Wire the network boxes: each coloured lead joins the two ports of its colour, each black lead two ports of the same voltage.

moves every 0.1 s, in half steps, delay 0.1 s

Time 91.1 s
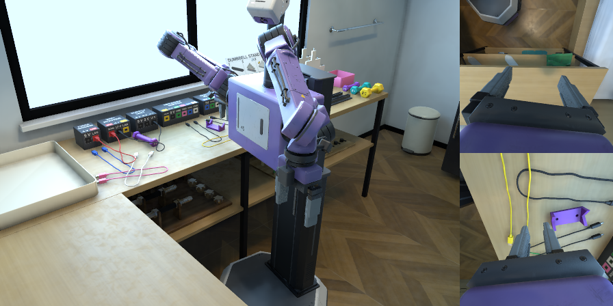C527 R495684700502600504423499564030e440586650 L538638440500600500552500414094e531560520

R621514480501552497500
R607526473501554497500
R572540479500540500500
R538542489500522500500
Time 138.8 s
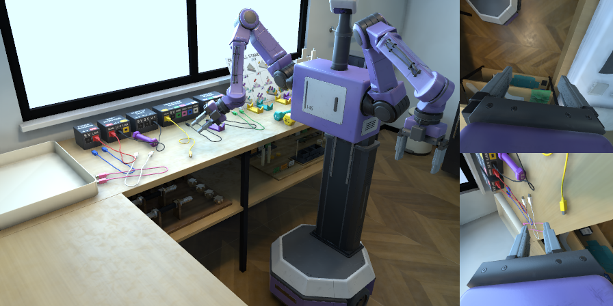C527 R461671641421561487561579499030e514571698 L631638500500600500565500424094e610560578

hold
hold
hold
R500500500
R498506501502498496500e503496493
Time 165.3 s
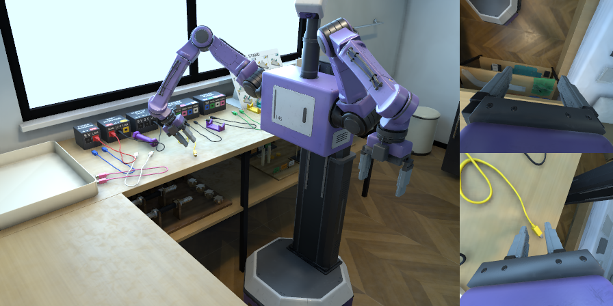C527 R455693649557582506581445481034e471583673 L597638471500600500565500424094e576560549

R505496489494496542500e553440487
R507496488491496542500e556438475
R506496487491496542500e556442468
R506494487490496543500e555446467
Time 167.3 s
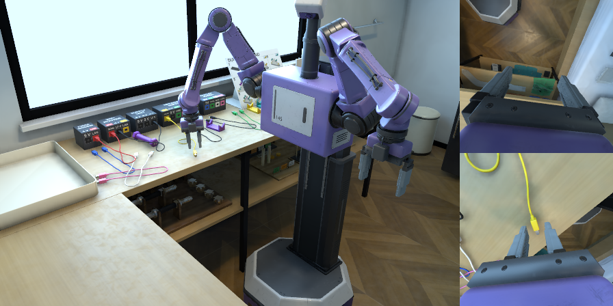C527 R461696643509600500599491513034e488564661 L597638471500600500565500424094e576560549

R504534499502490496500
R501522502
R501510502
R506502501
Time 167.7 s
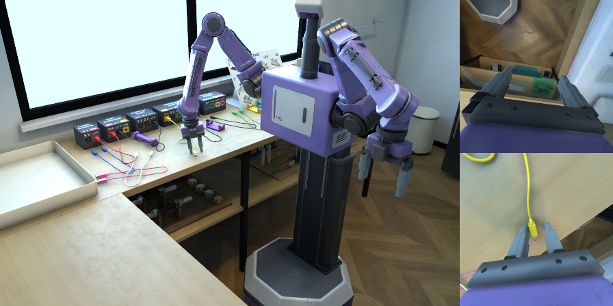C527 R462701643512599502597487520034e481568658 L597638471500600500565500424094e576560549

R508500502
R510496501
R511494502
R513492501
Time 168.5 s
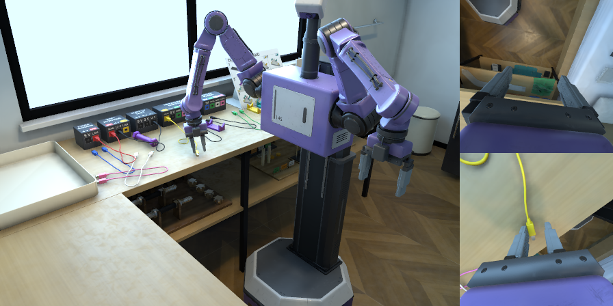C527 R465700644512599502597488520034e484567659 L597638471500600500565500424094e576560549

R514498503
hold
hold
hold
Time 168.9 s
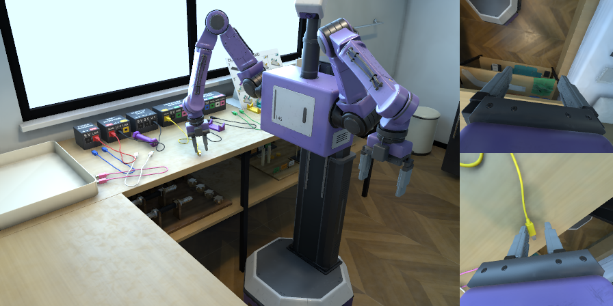C527 R467700645512599502597488520034e485566659 L597638471500600500565500424094e576560549

hold
R492498498
R483498497498498501500
R483500497491498504500
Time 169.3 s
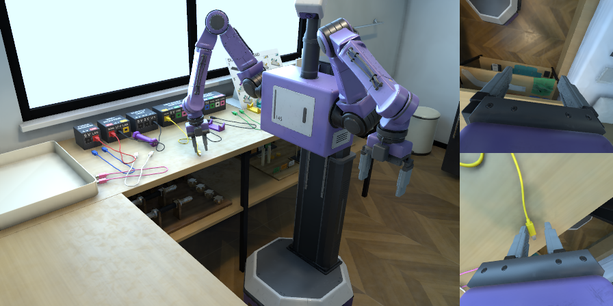C527 R466699644512599502597488520034e485566659 L597638471500600500565500424094e576560549

R488502500483496507494
R493504504478496507500
R494504506477496508500
R496506505477496508500e509514561
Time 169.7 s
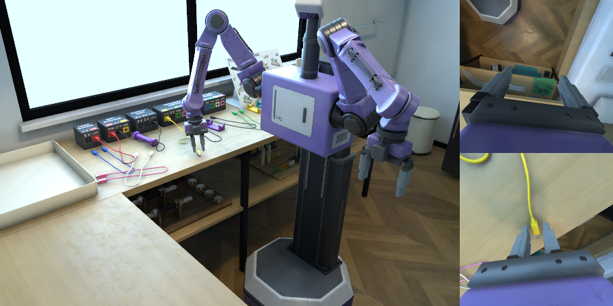C527 R464700644509599493597493523028e485567666 L597638471500600500565500424094e576560549

R497508502478496507500e506510539
R498514501484498505500e494510516
R498518501e486512507
R500516500496500501500e485510503
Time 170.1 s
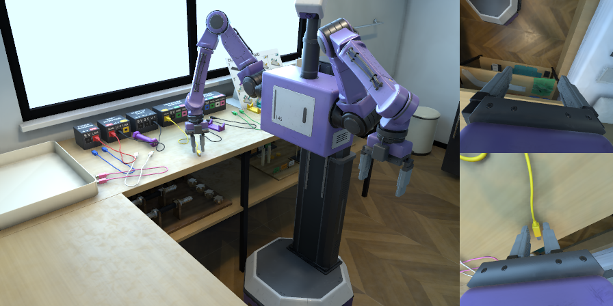C527 R464702645505598481597500525028e486569674 L597638471500600500565500424094e576560549

Re491506501
hold
hold
hold
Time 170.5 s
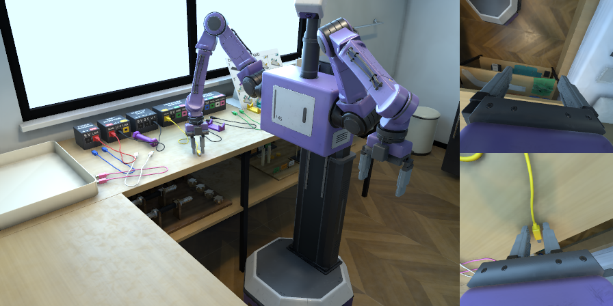C527 R463703645505598479597500525028e484571675 L597638471500600500565500424094e576560549

R500500500500500500472
hold
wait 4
Le508496502
Le523490502
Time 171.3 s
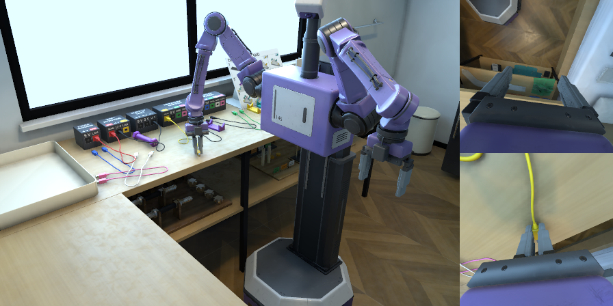C527 R463703645505598479597500525013e484571675 L597638471500600500565500424094e576560549

Le537484502
R496490498 L493502507502498499500
R490476492 L483508518504492495500
R476456489501494502500e528470474 L461516540510484489500
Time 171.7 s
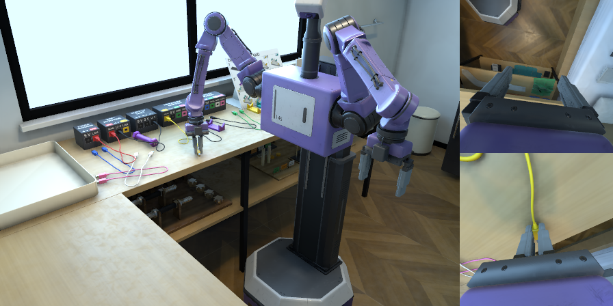C527 R463703645506598479597500525013e484571675 L597638471500600500565500424094e581558549

R464440485502486499500e534462454 L439526559517474482500e454518528
R454428485500480500500e535460444 L419534577522468479500e466514529
R450426482500476500500e534466449 L411538587526464478500e489504519
R454434485498478501500e527476461 L409538591529464479500e503498508
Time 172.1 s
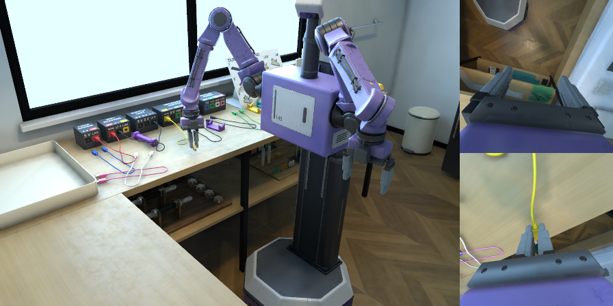C527 R458694643507598481595500531013e489565668 L587642480509599509575499434094e574560554

R463446488500480500500e519484471 L408536594530462480500e509496492
R476464492500486500500e511492483 L406536593531462482500e516494473
Re504496492 L403536592532462484460e510498465
L402536591534464487460
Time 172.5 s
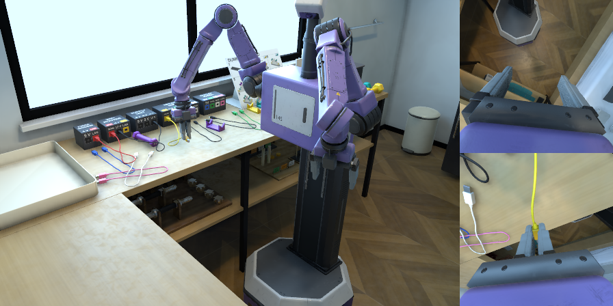C527 R451683640509598482590500543013e494561662 L571649496517594529588499452094e575560554

L401536594534464490460e494510454
L401534594535462491463e495510448
L398534593535462491500
L397532591536462493500
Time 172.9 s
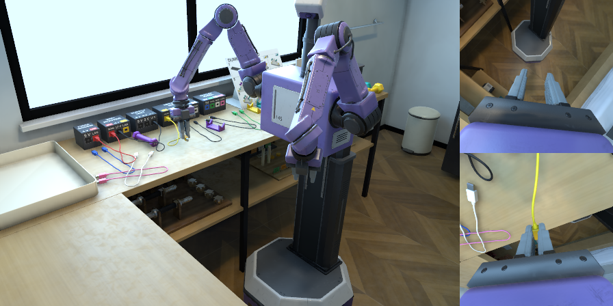C527 R451683640509598482590500544013e494561662 L553655511515585550596499472024e574561547

R500500500 L396532590536462496500
L396532590535460499500e476528456
L394532591536460500500e473532458
L394532591535460503500e471536459
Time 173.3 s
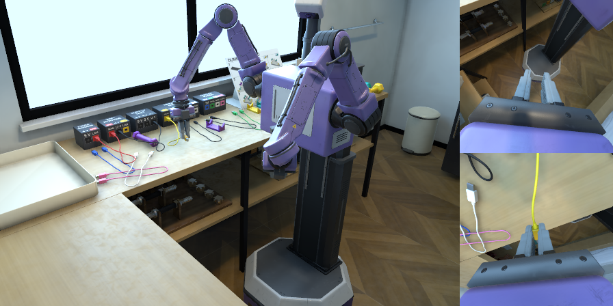C527 R451683640509598482590500544013e494561662 L535661527505572569600499494024e571565539

L393532589537460505500e473538458
L393532585536460507500e471542459
L393532585536460507500e468546461
L392530583535462510500e464550464
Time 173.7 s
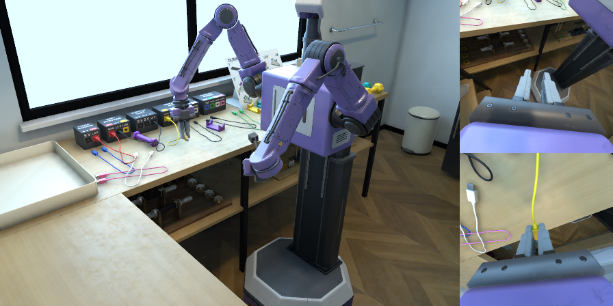C527 R451683640509598482590500544013e494561662 L517667543486556582599499517024e565572532

L392530583534462511500e464556466
L391530581533460514500e462562468
L392532580532460515500e461570470
L393532577531460518500e459576474
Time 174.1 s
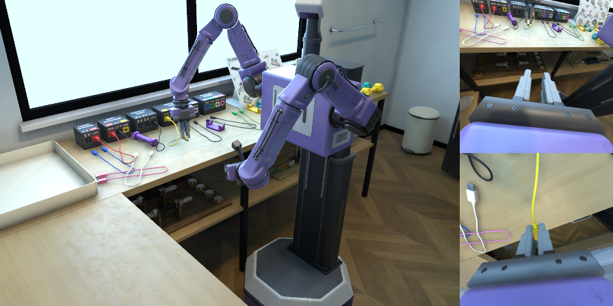C527 R451683640509598482590500544013e494561662 L498673557465536586593499538024e559581526

L393530577529460519500e455588479
L395530576528460520500e455594486
L395530574528460520500e455602494
L411526561522464519500e461596502
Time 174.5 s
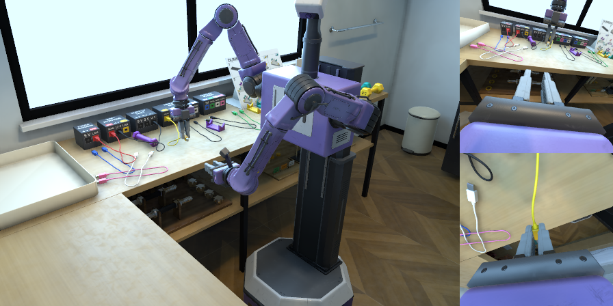C527 R451683640509598482590500544013e494561662 L479678571443516581582500558024e551596522

L431520545517472515500e472578504
L459512525509482511500e483552504
L481506510e492526503
L494502502
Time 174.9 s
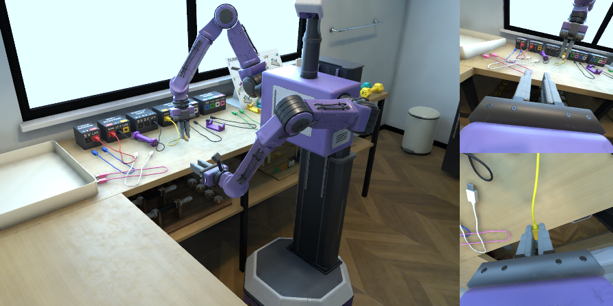C527 R451683640509598482590500544013e494561662 L466682580429501571571500571024e545610523

hold
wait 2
R499500496 B500500499
L499500503 B500500496
R498498494 L499500506 B500500493
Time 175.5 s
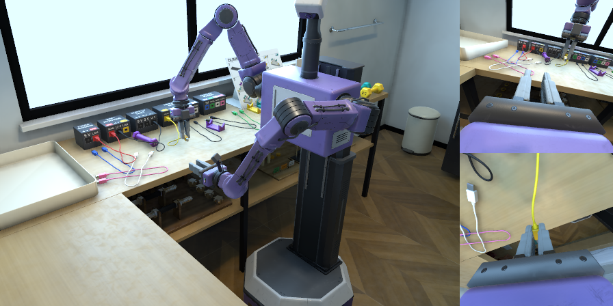C527 R451683640509598482590500544013e494561662 L465682581428500570570500572024e545611523

R498498494500498500500 L497500509500502500500 B500500491
R497500492 L498500511 B500500489
R497500485500496500500 L498500511500504500500 B500500486
R497500481500496500500 L498500511 B500500484
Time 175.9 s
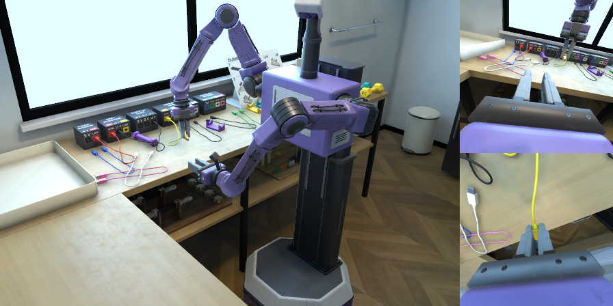C527 R451683642508598482591500542013e495561664 L463682584430500572572500570024e543612524

R495500474500494500500 L498500511500504500500 B500500483
R493500471500494500500 L499500510 B500500481
R492500467500492500500 L498500508 B500500479
R493500464498492501500 L498500508500502500500 B500500478
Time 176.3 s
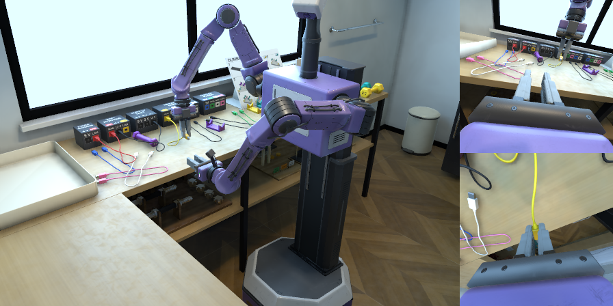C527 R451683644508598482591500541013e496561666 L462682592436500576576500564024e537612527

R492498462498492501500 B500500477
R491498458498490501500 L499498506 B500500476
R490498456499490498500 L501498504 B500500475
R490500452499490498500 L501500504 B500500475
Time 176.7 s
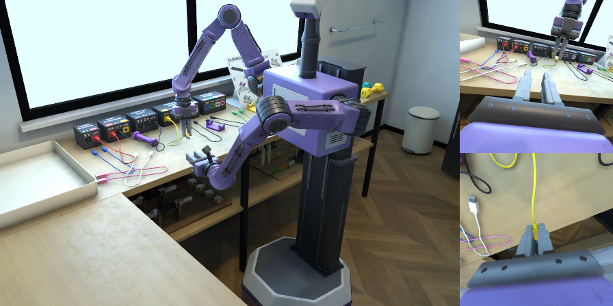C527 R452683646508598481592500539013e497562669 L460682601442500581581500558024e531612531

R489500450500490500500 B500500475
R489500450500488500500 B500500475
R489500450500488500500 B500500475
R489500450498488501500e485504469 B500500476
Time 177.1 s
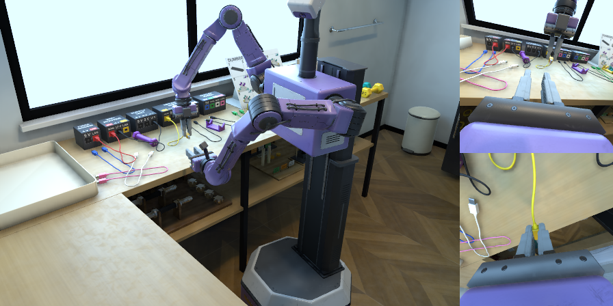C527 R452683646508598481592500539013e498563671 L459682610447500585585500553024e525612535

R489500450498490501500e485504469 L499498498 B500500477
R489498450500490500500e486504471 L499498496 B500500479
R490498452500490500500 L501500494 B500500480
R490500456500490500500 L500500493 B500500482
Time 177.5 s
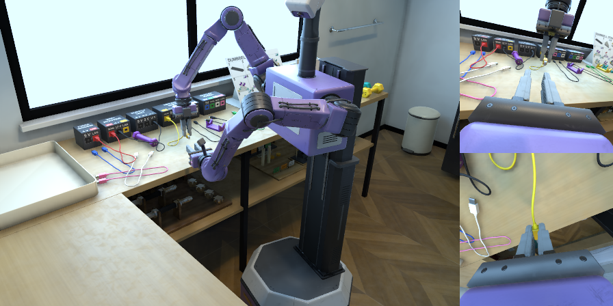C527 R452683646508598481592500539013e499564671 L459682618453500588588500547024e520612538

R490500459500490500500 L500500493 B500500483
R492500462500490500500 L500500493500498500500 B500500485
R491498465500492500500 L500500493 B500500487
R495500467498494501500 L499500491500498500500 B500500489
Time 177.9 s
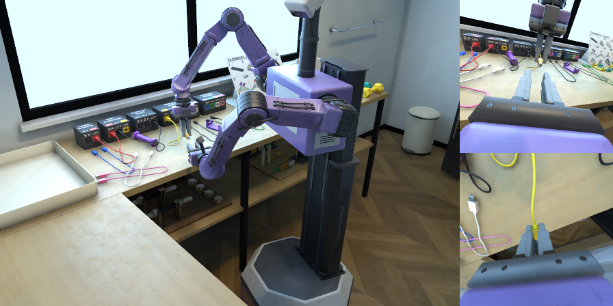C527 R451683645508598481592500540013e499565671 L459682623457500590590500543024e516612541

R493500471498494501500 L499498491500498500500 B500500492
R495500474 L500500488500496500500 B500500495
R495500482500496500500 L500500488 B500500497
R497500485500496500500 L498500487
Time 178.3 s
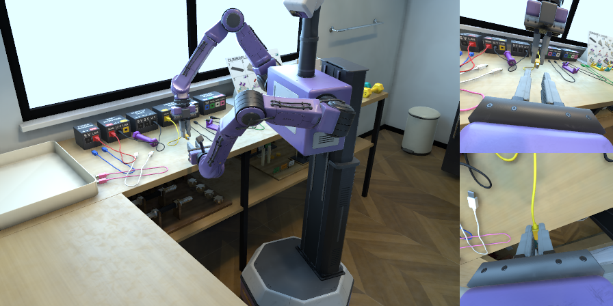C527 R451683643508598481591500542013e499566671 L459682624458500591591500542024e515612541

R497498488 L501500490500498500500
R498498489 L501498490
hold
R501500497
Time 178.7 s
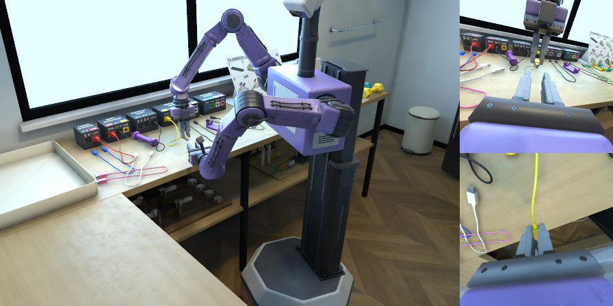C527 R451683641509598481590500543013e499566670 L459682623457500590590500543024e515612540

hold
hold
L494500516
L486500533
L476500554
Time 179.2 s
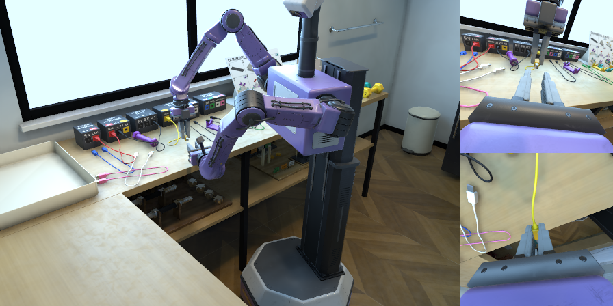C527 R451683641509598481590500543013e499566670 L459682623457500590590500543024e515612540

L470500563
L473498558e494522530
L481498541e497518517
L490498521e498514504
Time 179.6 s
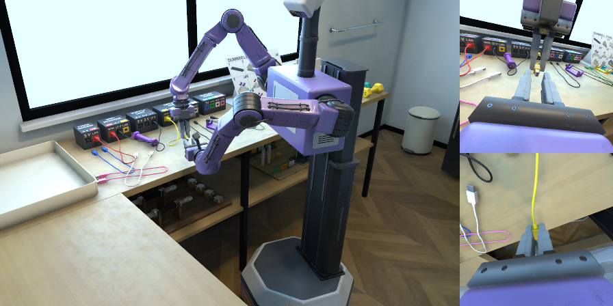C527 R451683641509598481590500543013e499566670 L454682633457500590590500543024e513615546

hold
hold
hold
L502500499500500500476
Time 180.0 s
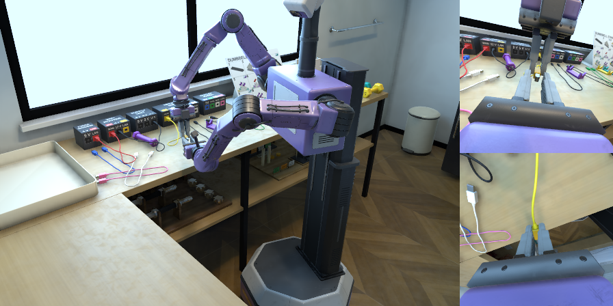C527 R451683640509598481590500543013e499566670 L453682635457500590590500543024e513617546

hold
hold
hold
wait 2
R500500500500500500515
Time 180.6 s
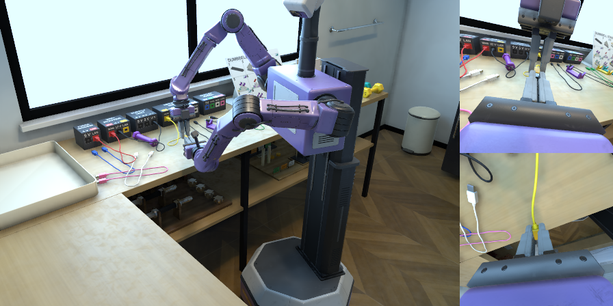C527 R451683640509598481590500543013e499566670 L453682635457500590590500543007e513617546

hold
L500500500
hold
R500500500499500498500 L500500500495500511500e499504496
R502500499496500498500 L500500500488500525500e499508491
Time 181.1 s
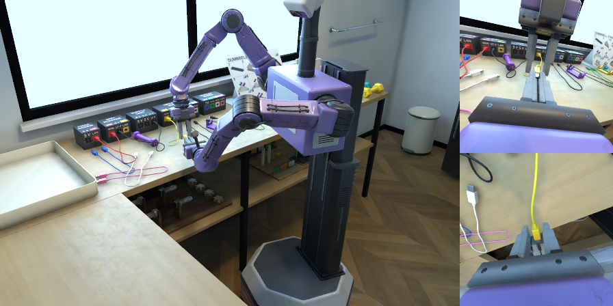C527 R451683640509598481590500543028e499566670 L453682635457500590590500543007e513617546

R502502499491500497500 L500500500477500546500
R502502499487500494500 L500500500471500565500e499506496
R500504500487500494500 L500500500464500581500
R500504500487500494500 L500500500459500591500
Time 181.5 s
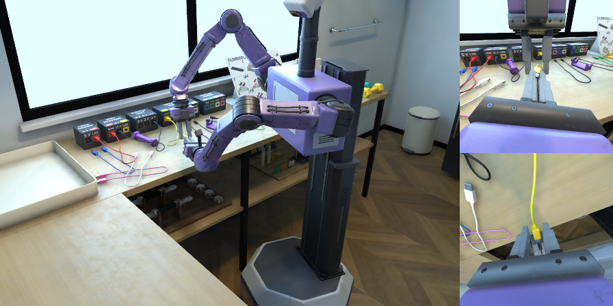C527 R451683640511597477590500543028e498568673 L453682635457501590587526542007e513617545

R500504500487500494500 L500500500455502596500e500498500
R502502499486500493500 L502500499455502599500
R502502499487500494500 L500500500457502598500e500506493
R501502497487500494500 L500500500459500594500
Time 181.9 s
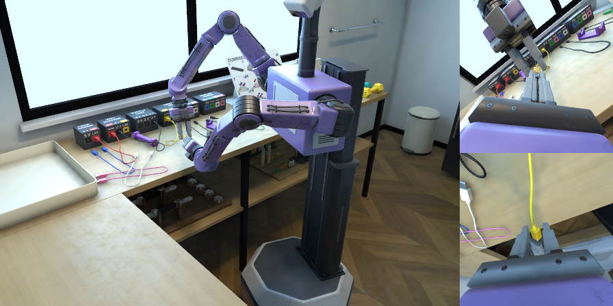C527 R451684640515594469590500543028e495570680 L453682635457500590557577527007e513617546

R502502499491500497500 L500498500463500582500
L502498499470500567500e500498500
R500500500 L502500499479500548500e500504493
L500500500
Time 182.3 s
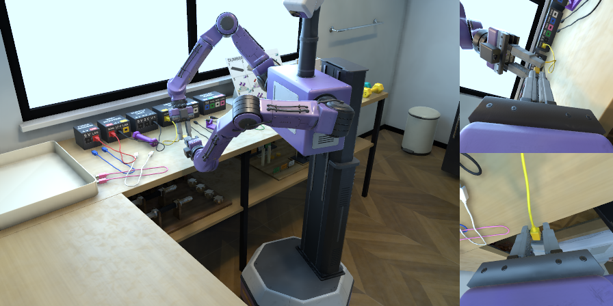C527 R451684640517591463590501543028e494572684 L453682635457500590511599505007e513617546

hold
hold
hold
R500500500
R499500498500500500472
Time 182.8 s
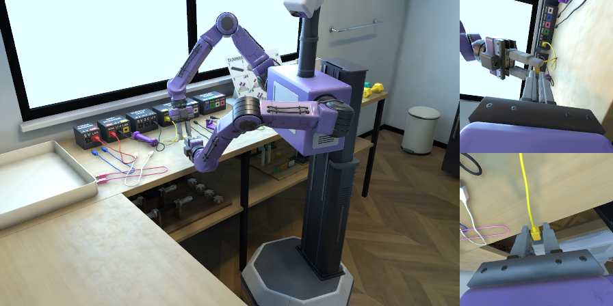C527 R451684640517591463590501543028e494573684 L453682635457500590500600500007e513618545

hold
R499500498
hold
hold
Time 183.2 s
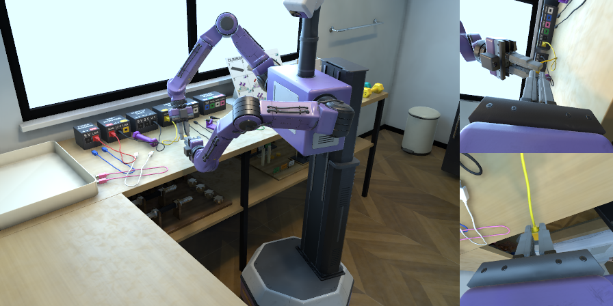C527 R450684640517591463590500543015e494573684 L453682635457500590500600500007e513618545

hold
L502500499500500500517
hold
hold
hold
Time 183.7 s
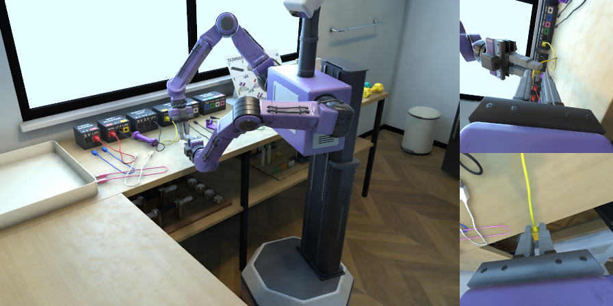C527 R450684640517591463590501543015e494573684 L453682635457500590500600500024e513618545

L502498496
L506498487
L515494468
L526492445
L533490426
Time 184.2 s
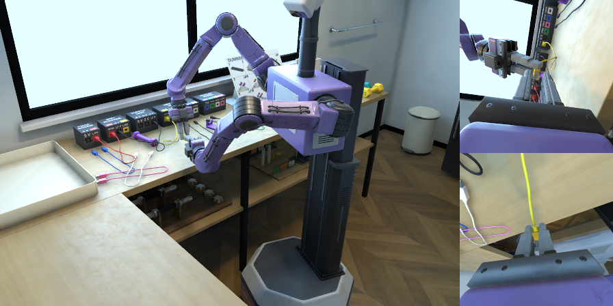C527 R450684640517591463590501543015e494573684 L455681632457500590500600500024e513617543

L536488419
L532490429
L525492447
L515496468
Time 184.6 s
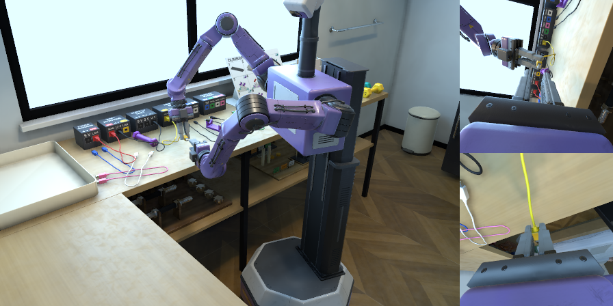C527 R450684640517591463590501543015e494573684 L461680619456500590500600500024e516612533

L507496486
hold
hold
hold
R496486505 L506498487496500501500e504480502
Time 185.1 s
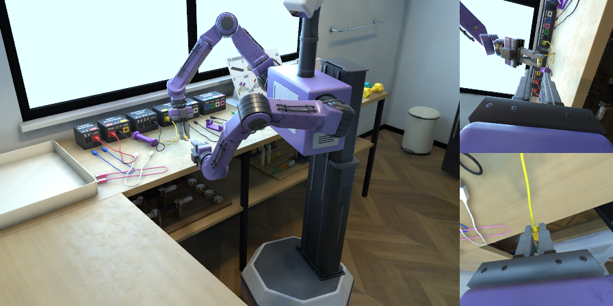C527 R450684640517591463590501543015e494573684 L462679616457500590500600500024e518611529

R487470513500504500500 L516494470490500499500
R469450525500520500500 L532484443482500498500
R451444535500540500500 L546476420473500496500
R439458535500560500500 L555472402468500495500e560390470
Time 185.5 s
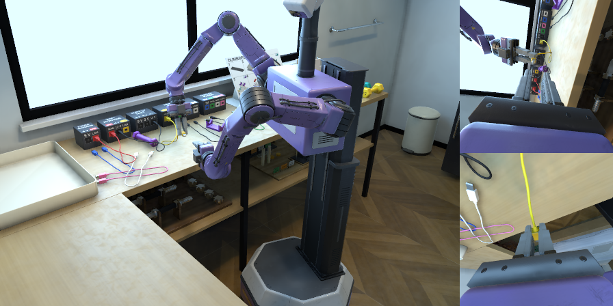C527 R447679643515591462593500537015e496571685 L466678610457507590501600493024e520605528

R434482531500574500500 L560470394467500493500e569384481
R433500529500580500500 L561470393466500491500e577388490
R433506529500582500500 L560470391466500491500e584392500
R433506529501582502500 L560470391466500491500e588400510
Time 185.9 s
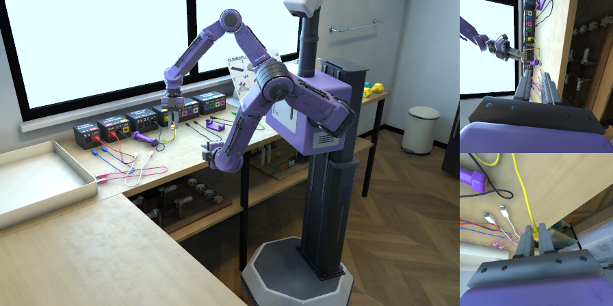C527 R435675648498591459600500494015e498569684 L476673592457527586506596473024e531586524

R435504528501582502500 L562470390466500491500e589408523
R436504530503582501500 L562470390465500490500e589416533
R437506532502582499500 L561472388465500490500e586426544
R438506533500582500500 L561472388466500489500e582436552
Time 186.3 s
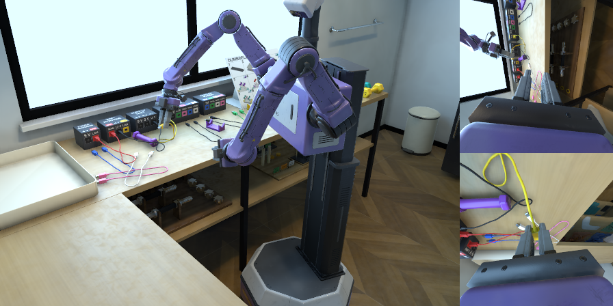C527 R424676653478592466584500446015e497569679 L488667573459547578511588454024e547569527

R438506533500582500500 L561470388466500489500e577446559
R439506535501582502500 L562470387465500487500e568454563
R438506533501582502500 L562468387465500487500e560464566
R441506534501582502500 L562470387466500484500e543474570
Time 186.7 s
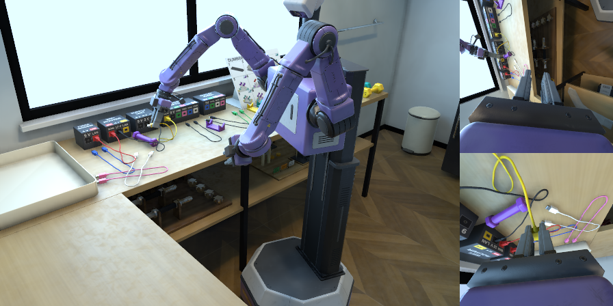C527 R413677659465592481548500412015e494570667 L499662553462564567517576437024e560559537

R441506534500582500500 L561470386466500484500e514488591
R442506536502582499500 L561468386466500484500e488498599
R442506536502582499500 L563468385466500484500e479506588
R444506535500582500500 L562466387467500483500e483508559
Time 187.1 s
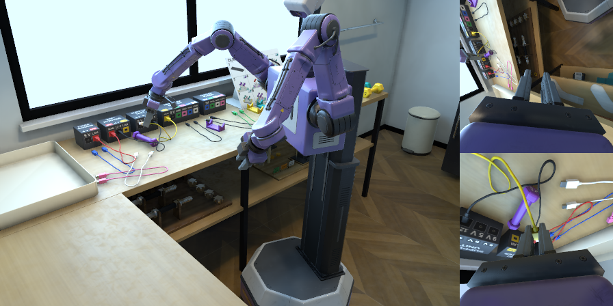C527 R402678665461592500500500400015e490577650 L510657534468579552524560423024e565555551

R445506533500582500500 L563468385467500483500e487508535
R447504532501582502500 L565466383467500483500e487506520
R449510531501582502500 L565466383467500483500e486506512
R451530532501572502500 L566466385468500480500e482506505
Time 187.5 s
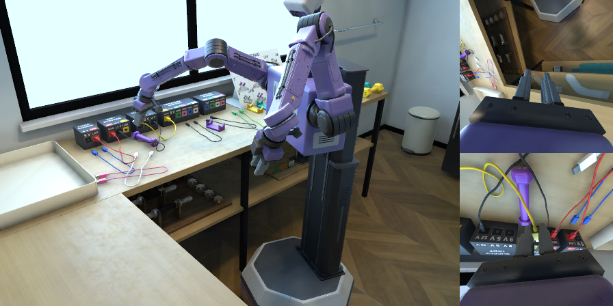C527 R392679671466592519452501412015e485592638 L522651514476590536529542414024e562556559

R458552530500560500500 L566466385468500480500e479508497
R472560526500538500500 L565464383467500479500e477508491
R482554517499520503500 L565464383467500479500e476508485
R494532509 L566464385468500480500e475508480
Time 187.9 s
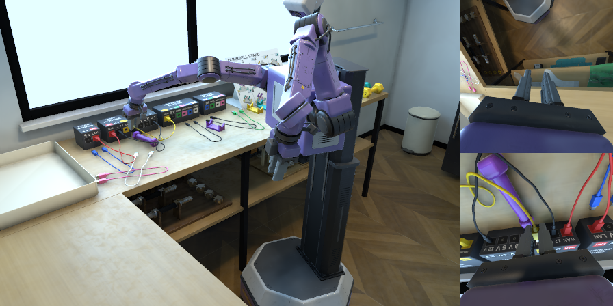C527 R385688675475592529426501433015e477608639 L533645494487597519533522408024e560557559

L563466392471498481500e476510478
L552472411477498484500e480508480
R500500500 L535480436482500488500
L517488465
